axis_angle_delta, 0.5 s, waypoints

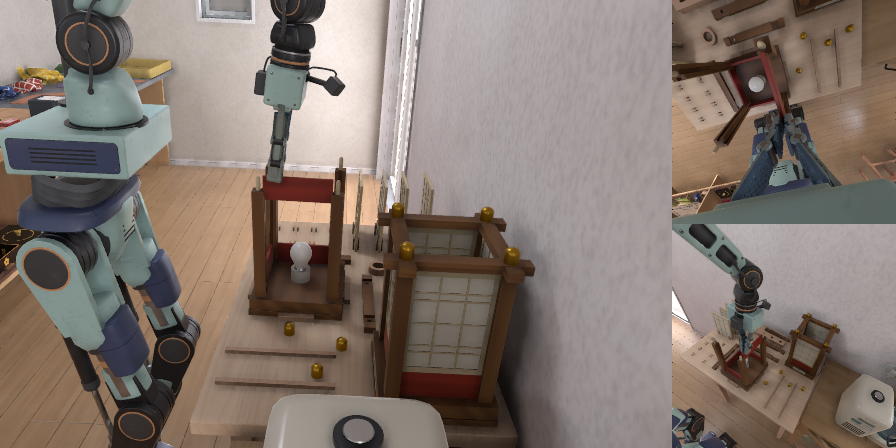R 365 -107 296, -13 2 -99, -3 -100 -1, 5. Base. Camera 473 -1001 601, 0 91 -41, 100 2 4

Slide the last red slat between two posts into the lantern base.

position: 0.0 0.0 -13.4; rotation: 0.71 -0.36 -0.61 0.9; gripper: 0.0
base: 0.0 0.0 0.0
